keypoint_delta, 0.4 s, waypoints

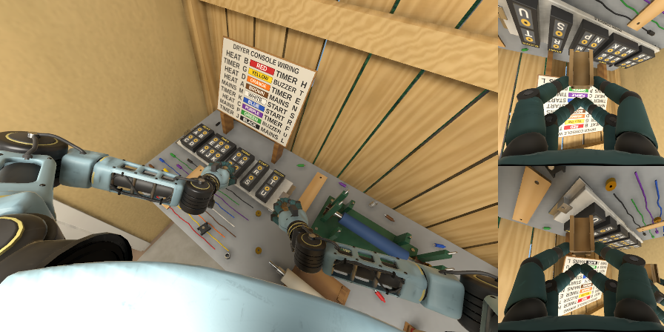R 123 614 239, -8 64 76, -99 0 -11, 27, tips 18 -20 131, 19 23 131, -19 5 130, -19 -6 130. L -82 553 348, 19 64 74, -97 0 25, 27, tips 18 21 131, 19 -22 130, -19 -5 130, -19 6 130. Base. Camera 1617, 0 84 55, 100 0 0

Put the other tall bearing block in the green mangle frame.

R502500499485500499515500502t500510497i500483495m500487493r500513493 L502499499515501497486501504t500490497i500516494m500514493r500486493 B489464408
